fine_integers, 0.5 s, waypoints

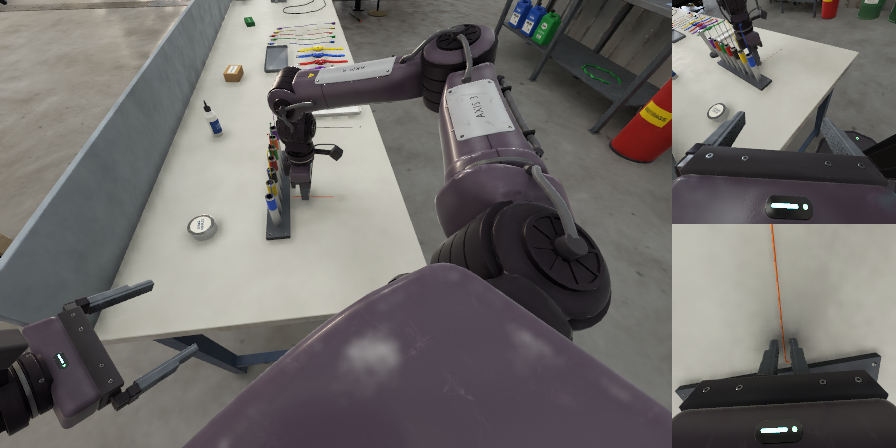R 521 -346 17, 0 0 -100, -70 71 0, 16. L 359 44 168, 12 -82 -56, -97 1 -23, 110. Camera 108 -53 549, 42 -42 -80, -71 -71 0
52140,-34577,1746,-11946,29020,43,1553,35868,4441,16775,15802,-18009,10701,11000

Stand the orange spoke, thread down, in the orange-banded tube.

52059,-34551,1028,-11944,29010,42,49,35834,4451,16785,15794,-18013,10718,11000
